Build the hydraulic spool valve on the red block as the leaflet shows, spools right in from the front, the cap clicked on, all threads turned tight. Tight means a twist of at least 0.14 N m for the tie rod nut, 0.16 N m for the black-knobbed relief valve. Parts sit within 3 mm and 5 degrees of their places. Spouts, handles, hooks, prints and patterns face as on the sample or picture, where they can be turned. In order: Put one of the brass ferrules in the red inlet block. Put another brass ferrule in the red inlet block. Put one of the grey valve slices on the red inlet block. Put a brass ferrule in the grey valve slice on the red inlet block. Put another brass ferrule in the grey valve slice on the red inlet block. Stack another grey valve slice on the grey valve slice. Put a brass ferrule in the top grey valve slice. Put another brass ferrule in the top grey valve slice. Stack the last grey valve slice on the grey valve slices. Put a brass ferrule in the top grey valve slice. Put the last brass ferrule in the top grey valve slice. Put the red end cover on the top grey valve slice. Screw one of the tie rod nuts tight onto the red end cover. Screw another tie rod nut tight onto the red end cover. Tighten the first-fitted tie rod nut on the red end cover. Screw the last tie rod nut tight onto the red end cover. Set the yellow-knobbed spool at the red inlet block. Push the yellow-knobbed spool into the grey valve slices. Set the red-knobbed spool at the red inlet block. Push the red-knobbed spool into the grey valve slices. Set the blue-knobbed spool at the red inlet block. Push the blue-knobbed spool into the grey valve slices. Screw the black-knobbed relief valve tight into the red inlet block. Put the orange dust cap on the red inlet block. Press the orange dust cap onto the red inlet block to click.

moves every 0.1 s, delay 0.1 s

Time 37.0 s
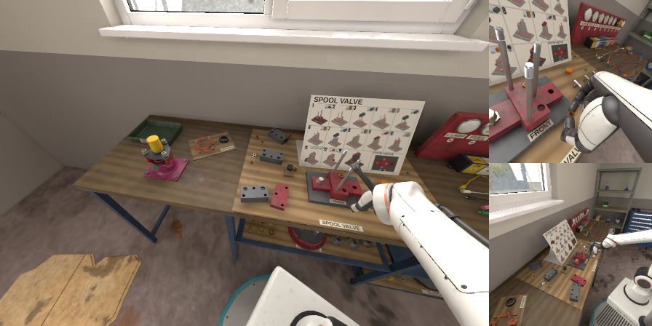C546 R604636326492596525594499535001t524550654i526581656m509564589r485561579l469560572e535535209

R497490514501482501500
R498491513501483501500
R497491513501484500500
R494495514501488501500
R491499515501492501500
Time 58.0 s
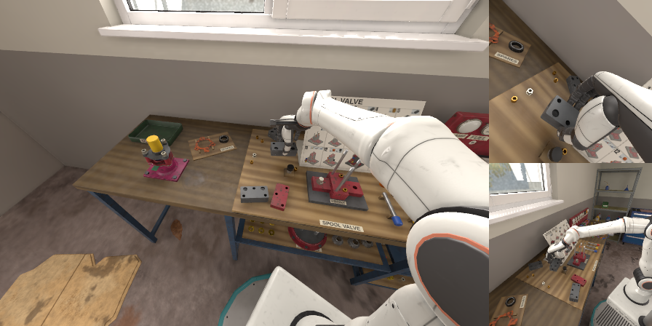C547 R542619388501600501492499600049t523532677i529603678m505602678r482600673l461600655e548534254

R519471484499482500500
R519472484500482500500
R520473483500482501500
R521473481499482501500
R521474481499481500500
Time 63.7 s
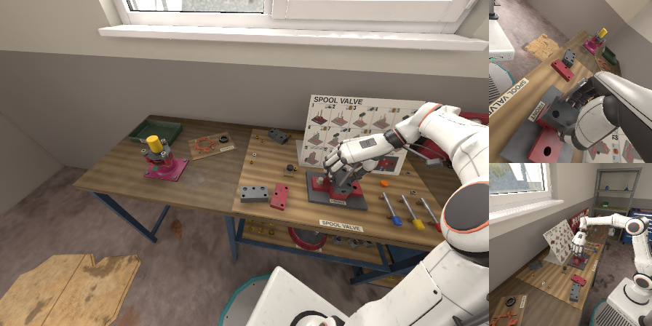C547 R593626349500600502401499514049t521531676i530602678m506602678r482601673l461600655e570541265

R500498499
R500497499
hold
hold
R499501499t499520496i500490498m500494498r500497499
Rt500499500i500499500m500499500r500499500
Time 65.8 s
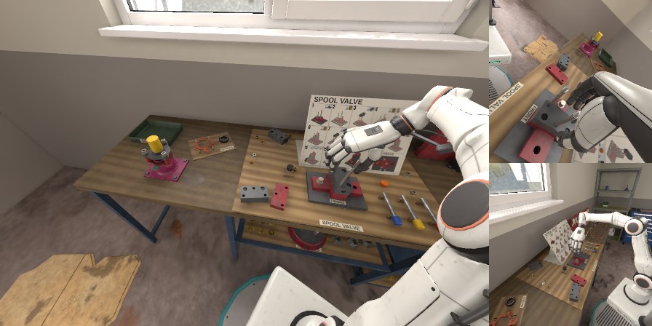C547 R593614354499600503401499514067t521522677i530610678m506611678r482612673l461614655e570541266

R499465529
R496480523
R490503512
R486522504
R487531501
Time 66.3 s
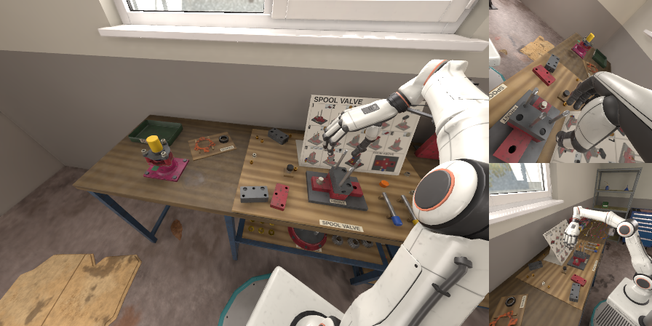C547 R590606365499600502401499514067t521522677i530610678m506611678r482612673l461615655e573547275

R490529503
R495519508
R498508508
hold
R500499500
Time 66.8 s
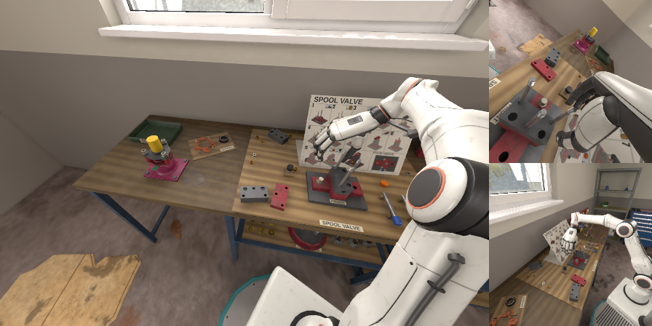C547 R587617368499600502401499514067t521522677i530610678m506611678r482612673l461615655e572547277

hold
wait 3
Rt500496501i499506501m500493498r500498499
Rt500485502i497518502m501471483r501479492l502490499
Rt500473501i494525501m502454454r502452466l506462488
Rt500470498i493529497m502463441r503450439l510442459
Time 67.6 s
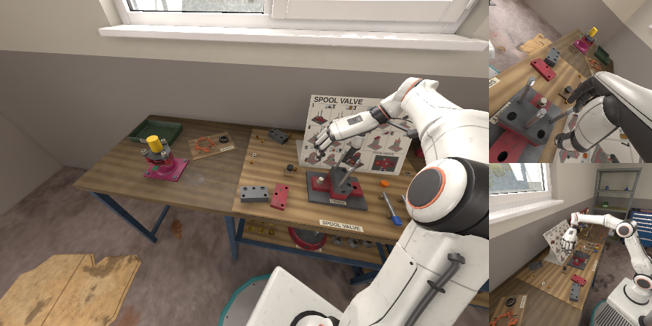C547 R587617369499600502401499514073t521512678i528624680m506590666r483597668l462607655e572547277

Rt500478496i495520496m502482455r499470438l507456438
Rt500489497r501492463l502482447
Rm501498491r501500487l501499475
Rm500501493r501500497
Rm500501495r501500497l501500497
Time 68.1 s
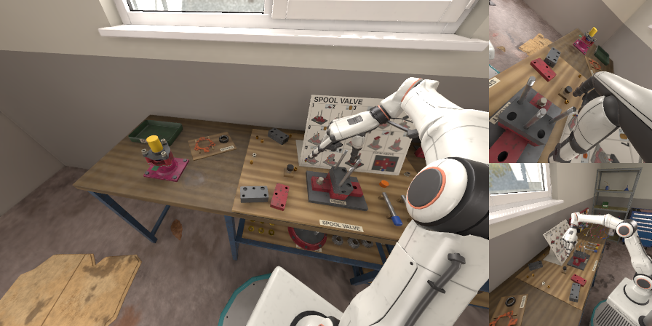C547 R587617369499600502401499514099t521485675i522649676m509561609r485556599l470554589e572547277

Rr501500497
Rr500500497
Rl500501498
Rr500501498
hold
R500498499t500508502i500497501
R498494500500501500500t500514502i499492502r500501499
R495490502t500516501i499489502
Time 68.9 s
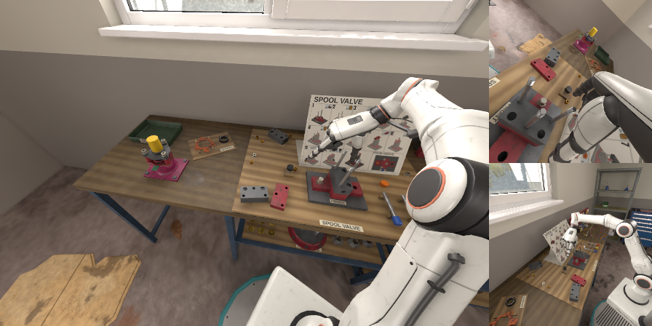C547 R587617369499600502401499514098t521486675i522648676m509562606r486556595l470555585e572547277

R487492508499502500500t500511500i500490501
R480498514497503501500t500509500i500489500
R477502518497503501500t500512500i500490500
R477503518498504501500t500512500i500490500
R477502516498504501500t500510500i500490500
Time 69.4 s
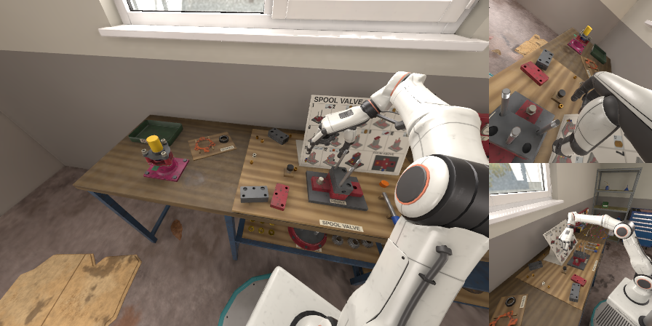C547 R579615374499600498402499518067t521507677i521629678m509562606r486557594l470555585e570549281

R477503516498504501500t500509499i500490500
R476503515499504501500t500509495i500490500
R476503514499503501500t500509488i500490493
R476503513498503501500t501509483i500489486
R476505513498504501500t500504489i502488480
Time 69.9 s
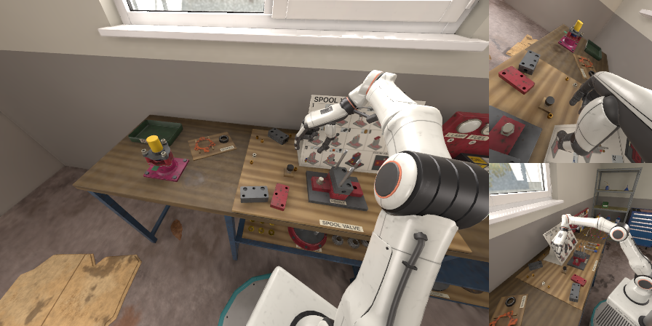C547 R566617383497600493403499525041t522524672i521612677m509562606r486557594l470555585e567553287

R475506512499504501500t501504490i502490485
R475505510499504501500t502508494i502490492
R474505509499504501500t502513495i501491498
R474507508499503501500t501510498i500495500
R474507507498503501500i500496500
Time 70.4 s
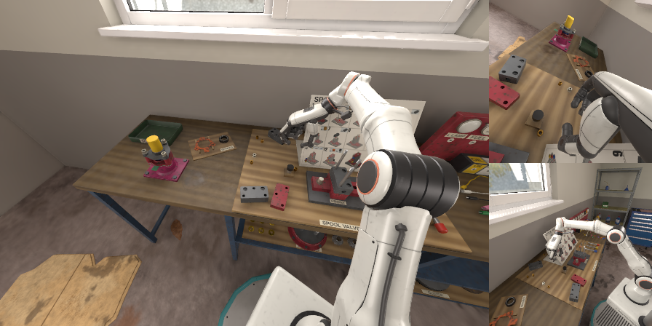C547 R552620390495599489405499532020t524537655i524595656m509562606r486557594l470555585e563556291

R474507506498504502500
R474508505499504502500i500498500
R474509503499504501500
R474509502498504501500t500501499i501495498m500500498r500500499l500500499
R474509502498503502500t500500501i500499500m500501500r499500500l501500500
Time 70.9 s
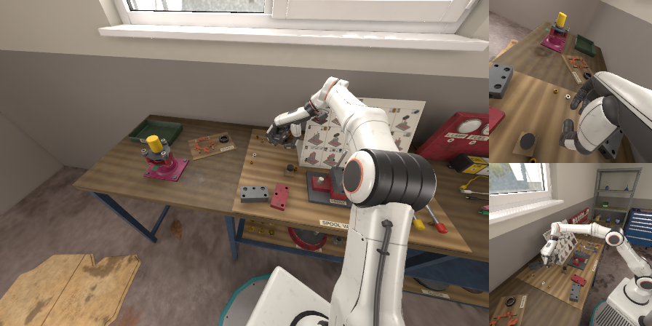C547 R537625393493598484407499538013t524542654i524592657m509562606r486557594l470555585e558557293

R474509501499503502500t501503499i501496498m500500499r500500499l501500499
R474509500499504502500t500500501i499501501m500500501r500500501l500500501
R474510499499504502500
R474511498498504501500
R474511498498504501500i500501500
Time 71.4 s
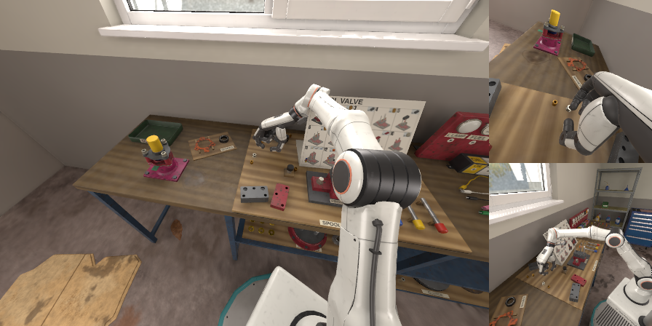C547 R523631394489597481410498544011t524543655i525590656m509561605r486557594l469555585e554557294

R474510498499504502500l501500500
R475511498499503502500
R478511498499503502500
R486513498499502501500
R494513498
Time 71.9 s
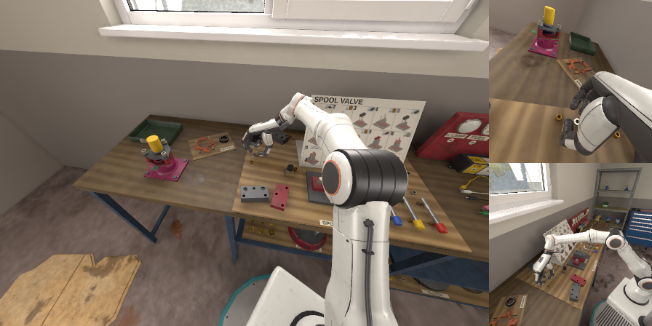C547 R509637393485596477413499550012t524543655i525591657m509562605r486557594l470556585e549557295

R499509498
hold
hold
hold
hold
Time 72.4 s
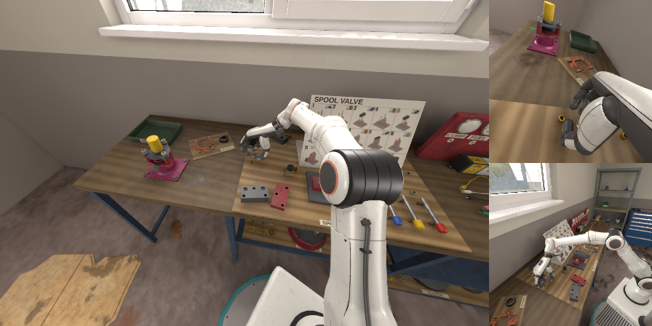C547 R507642393485596477414498550012t524543655i525591657m509562605r486557594l470556585e548558295

hold
hold
R500498499
hold
R501498499
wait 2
R500499499
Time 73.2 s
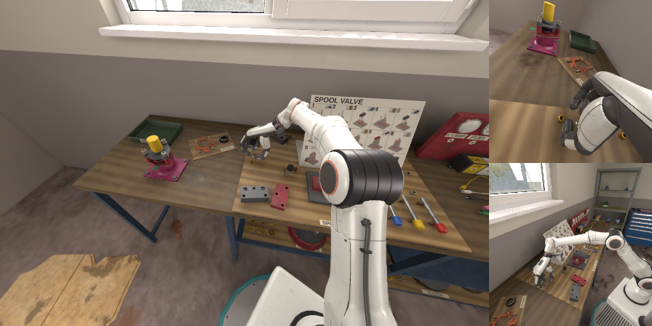C547 R507641393485596477414498550012t524543655i525591657m509562605r486557594l470556585e548558295

R499501497
R497504492
R496507489500501500500
R497510490
R498511493
R499510496
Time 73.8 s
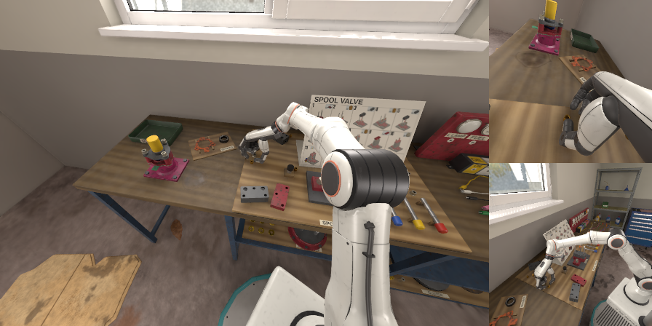C547 R506645390485596477414498551012t524543655i525591657m509562605r486557594l470556585e548556293

R500507498
hold
hold
R500499499t500503500i500497500
Rt500505500i500495500
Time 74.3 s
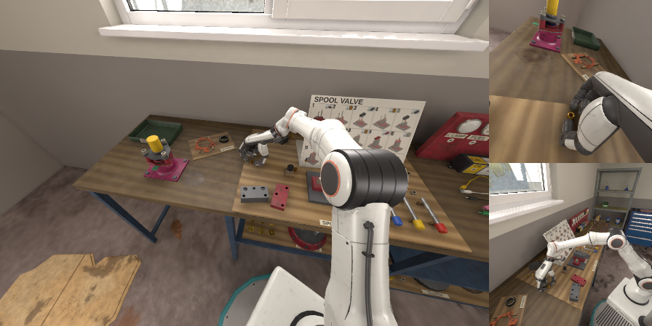C547 R506648389485596477414498551012t524543655i525591657m509562605r486557594l470556585e548556293

hold
Rt500503500i501495500
Rt500502500i501495500
Rt500502500i501495500
Rt500503500i500495500
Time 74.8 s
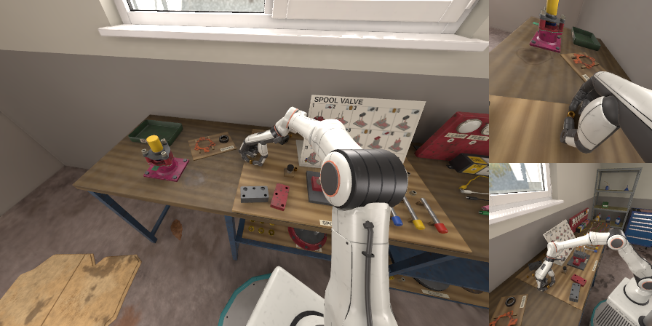C547 R506648390485596477414498551003t524548655i526584657m509561605r486557594l470556585e548556293

Rt500501498i500497498r500500499l500500499
Rt501506496i501493496m500500496r500500496l500500497
Rt501511494i502489493m500500495l501500496
Rt502512495i502489494r500500496l501501496
Rt502513495i502488495m500500495r500500496l501501496
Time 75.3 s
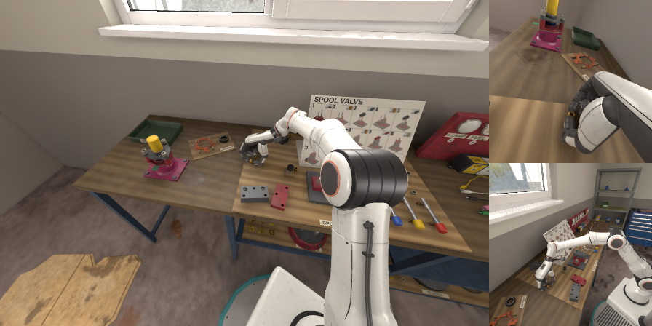C547 R506648390485596477414498551001t524549654i526581656m509562602r486557591l470556582e548556293

Rr500500496l501501496
Ri502488494m500500496r500501496
Rm500500496r500501496l500501497
R501497499
R501491499m500500496r499501496l500501497
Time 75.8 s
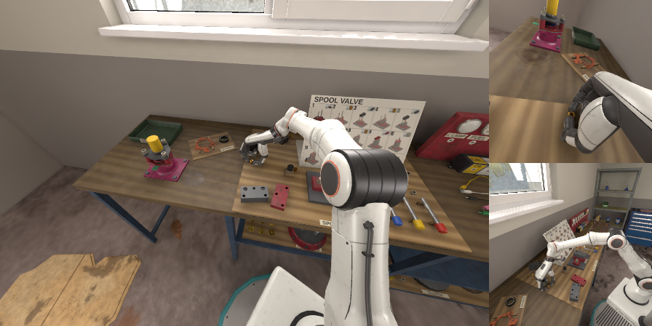C547 R506648390485596477414498551000t524550654i526581656m509562595r486557585l470557577e548556293

R503483498m500501496l500501497
R511478497500502500500
R522475497500503500500m500502498r500502498l500501498
R533471497500505500500
R539469496500506500500
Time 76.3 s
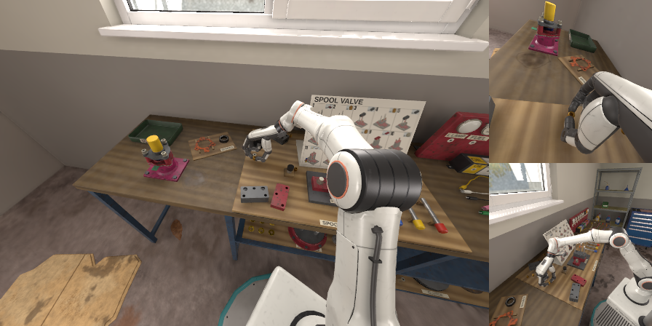C547 R511640389484596477415498553001t524550654i526581656m509563590r486559581l469559573e550553290

R543467495500506500500r499502499
R543467495500506500500
R543467496499506500500
R543467496499505499500
R544467496499505499500
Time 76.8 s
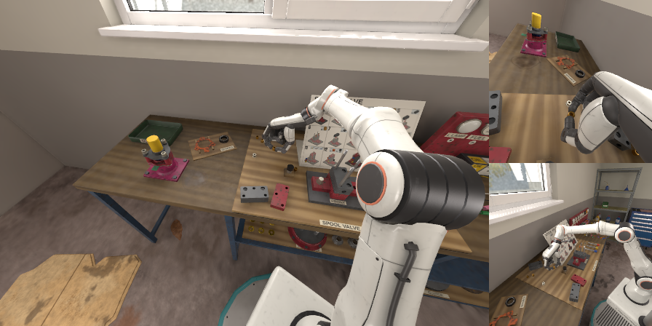C547 R532623388481596480422497563001t524550654i526581656m509564589r485561580l469559572e557548283

R543468495499506500500
R544472494499506500500
R546476492500506499500
R547481490500506499500
R548486489499506499500
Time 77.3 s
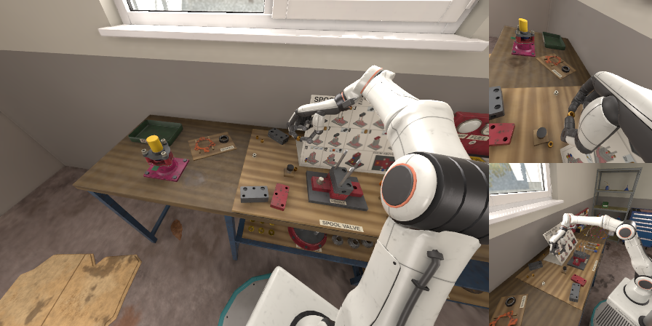C547 R556607385479596482430498571001t524550654i526581656m509564589r485561580l469559572e564546279

R549492488499506500500
R551497486499506500500
R550501483499506500500
R547505482500506499500
R542513479500506499500
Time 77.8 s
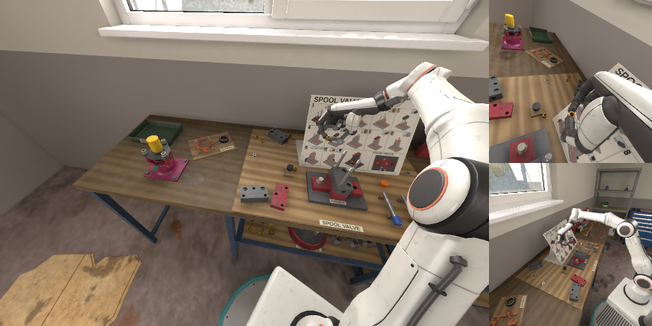C547 R583604379477596484439498579001t524550654i526581656m509564589r485561580l469559572e572547275

R536520476499506500500
R531527474499506499500
R526531472500505499500
R514527475500504499500
R504521479499503499500
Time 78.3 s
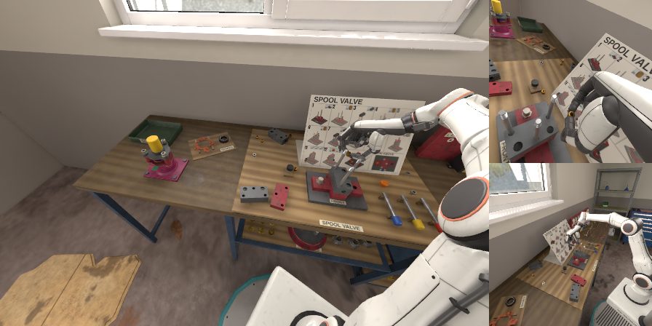C547 R602616367475596487448498586001t524550654i526581656m509564589r485561580l469559572e576544268

R494512485
R489507490
R491502495
hold
R500499499500500500500
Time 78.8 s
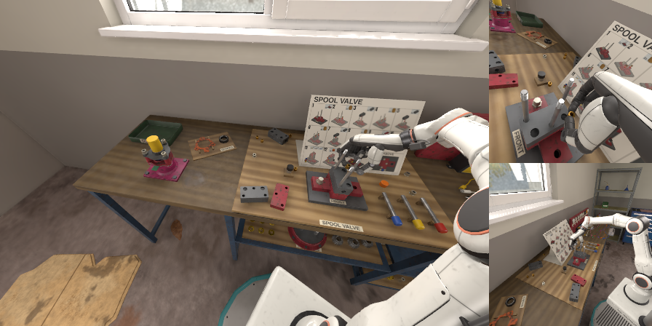C547 R600623360475596487451499587001t524550654i526581656m509564589r485561580l469559572e573541263

hold
hold
R497501497
R495503495
R494503495
R494503496
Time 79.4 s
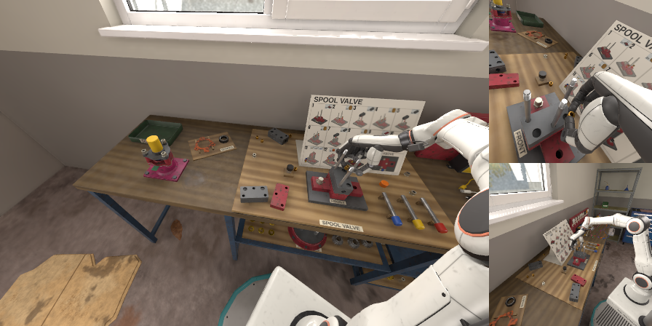C547 R599624359475596487451499587001t524550654i526581656m509564589r485561580l469559572e573541263

R496502498
R498501499
hold
R500500499
hold
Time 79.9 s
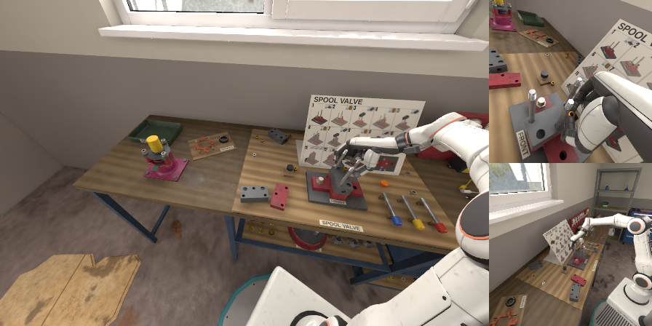C547 R598625358476596487451499587001t524550654i526581656m509564589r485561580l469559572e572540262

hold
hold
R500500498
hold
R500501499
R499502499
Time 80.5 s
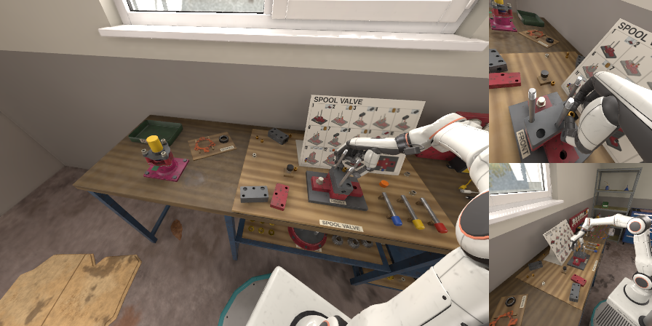C547 R598626358475596487451499587001t524550654i526581656m509564589r485561580l469559572e572540262

R499503499
R499503498
R499504498
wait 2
R499501498t501506498i501494497
R500499498t500500501i500499500
R500498499t500499500i500501500
R500496499t500498500i500501500
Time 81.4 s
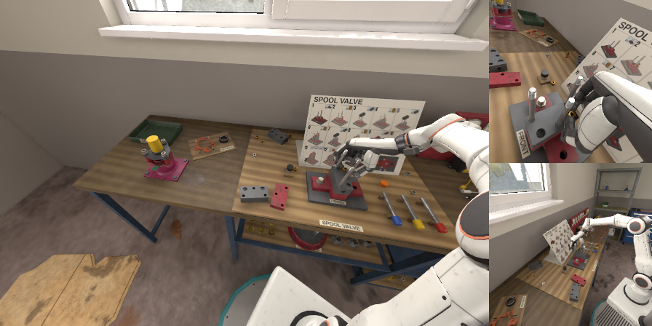C547 R598626358476596487451499587002t524550654i526582656m509564589r485561580l469559572e572540262

R500493499t500498499i500502499
R500489499t501505499i501496498m500498516r501496514l501496512
R501490499t502514495i502488494m500498512r501497511l501497510
R501494500t503522491i504481490m500499505r500499504l501499504
Rt503520490i504482490m500500495r500500496l501501497
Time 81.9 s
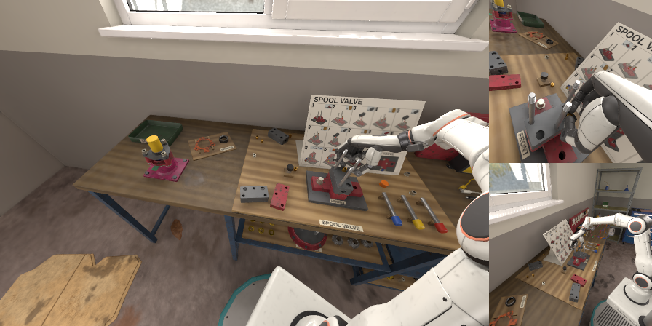C547 R598623358476596487451499587000t525553653i526578654m509561601r486557590l470556581e572540262

R499500499t502516492i501485492r500500496
R499502498i500486493m500500496r500501496l501501497
R499503498t503517491i503485492m500500496r500501496l500501497
R500505499t500496503i499504504m499500510r500499508l500498507
R500506499t500499503i500501504
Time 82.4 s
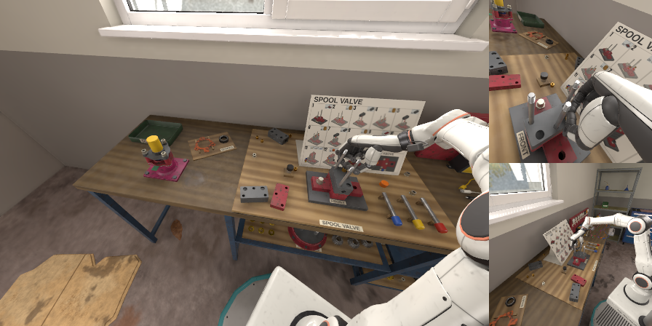C547 R598623358475596487451499587000t524559652i527574653m509562594r486559584l470558576e572540262

R499507498i500502503
R498507498t501501499i500499499m500501501r499500501l500501501
R499506498t502510494i502490494m500500496r499501497l501501497
Rt503518490i503482489r500500496l501501496
Rt503520490i503481489m500500495r500500496l501501496
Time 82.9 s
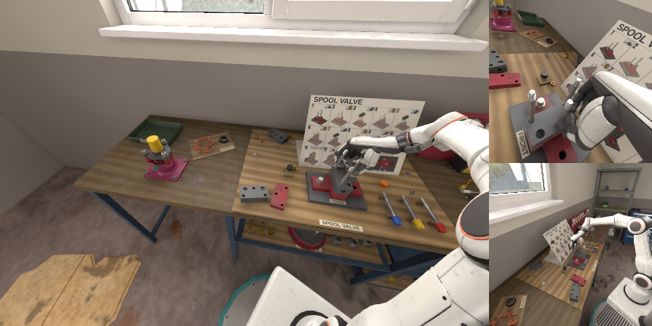C547 R598625359476596487451499587000t525558652i528575654m509562604r486557592l470556583e572540262

R499504499m501500495r500500496l501501496
R499503499r500501496
R499498499m500500496r500501496l500501497
R501491500m500500497
R507485504t503511494i502490493m499500500r500499500l501500500
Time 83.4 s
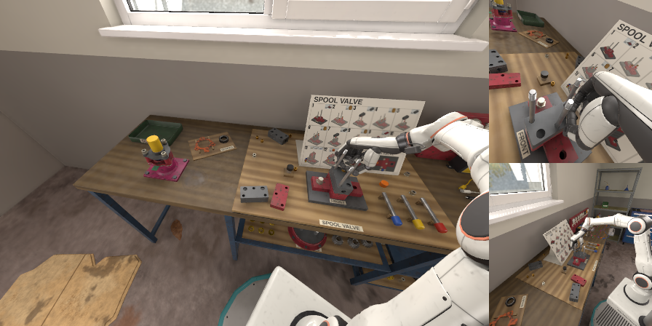C547 R598625358476596487451499587000t524560652i527574654m509562596r486558586l470557577e572540262

R514483507t501495501i499505499m500501505r500500504l500499502
R515487507t500484505i497515502m500501506r500500506l501497505
R512490506t500483504i497515502m500500504r500500504l501497505
R507494503t500488501i498511502m500500503r500500503l501498504
Rt500496499m500500503r500500503l500500502
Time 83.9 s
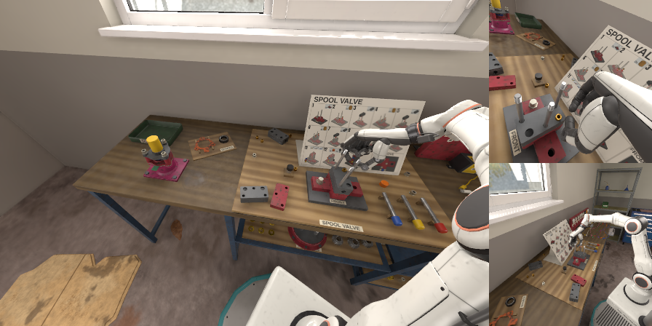C547 R604618362475596487451499587006t524547656i525587656m509562601r486557590l470555581e575542265

Rm500500503l500501502
Rm500500503r500500502
R499498499l500501501
R499491500500501500500
R497483501500503500500
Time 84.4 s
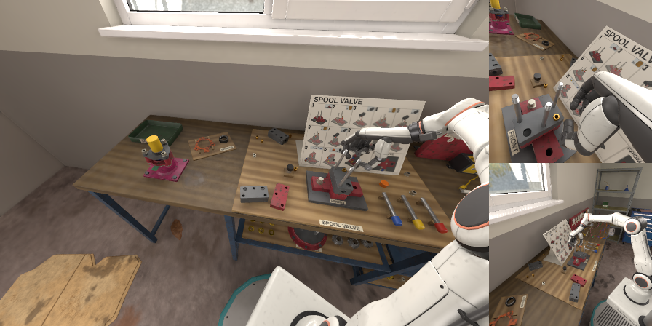C547 R604617362475596487451499587012t524543655i524591657m509562605r486557593l470555584e575543265

R493473504501509500500
R488467508501514501500
R484462510500517501500
R483462511500519500500
R481464512501519500500
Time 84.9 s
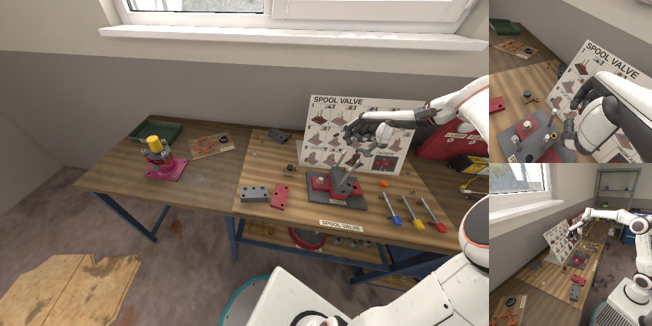C547 R598601367472596493472499596012t524543655i524591657m509562605r486557593l470556584e569539260

R479468514501519500500
R476476516501520500500
R473484518501519500500
R470494521501519500500
R468501523501520500500
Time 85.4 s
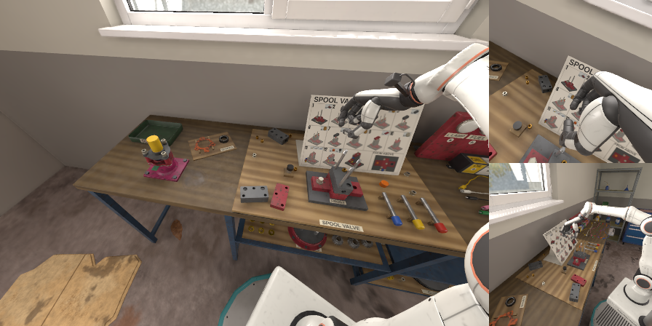C547 R586588377470595503508499600012t524543655i524591657m509562605r486557593l470556584e559534251

R465506524502520500500
R464508524502519500500
R464509524502518500500
R465509525502519500500
R466510524501519500500
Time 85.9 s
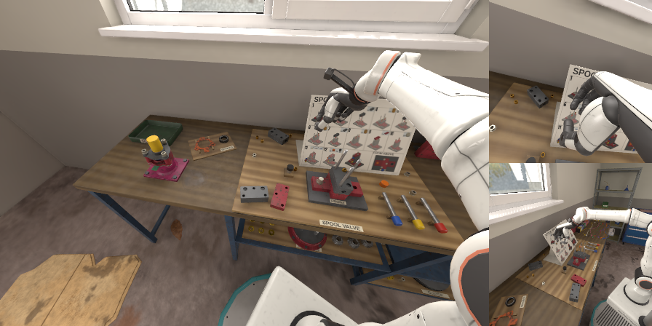C547 R567592391472595515543498590012t524543655i524591657m509562605r486557593l470556584e552533248

R465509524501518500500
R464509525501518500500
R465510525501519500500
R465510526501520501500
R465510525502520501500
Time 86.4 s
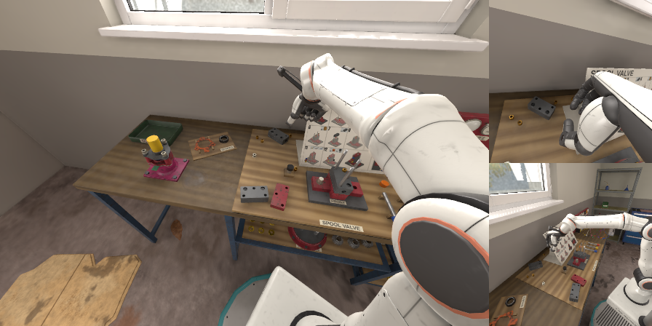C547 R549597405479595524572498570012t524543655i524591657m509562605r486557593l470556584e547535258

R466514523502519500500
R470519521501519500500
R473525519501519501500
R477530516501519501500
R481534513501519500500
